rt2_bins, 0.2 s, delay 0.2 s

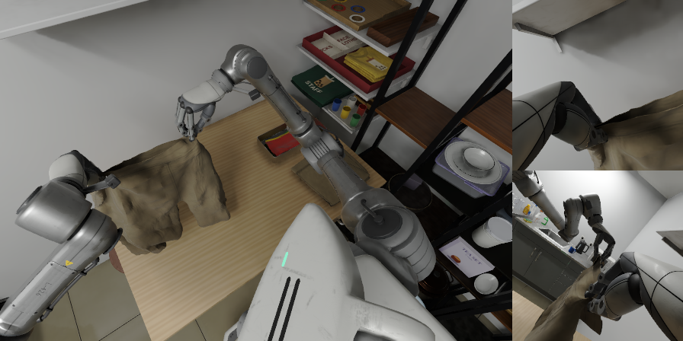R 610 -107 538, 0 43 -90, 1 90 43, 0, tips 17 40 135, 30 54 136, 7 57 137, -11 51 132. L 612 137 542, 30 -23 -93, -95 -6 -29, 0, tips 17 -39 135, 19 -55 135, 8 -52 136, -12 -51 132. Base. Camera 114 52 1087, 44 -35 -83, -60 -80 2

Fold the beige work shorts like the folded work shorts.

0 128 129 125 130 129 128 255 128 128 128 128 128 128 128 128 128 128 128 128 128 127 129 128 128 128 255 128 128 128 128 128 128 128 128 128 128 128 128 128 128 128
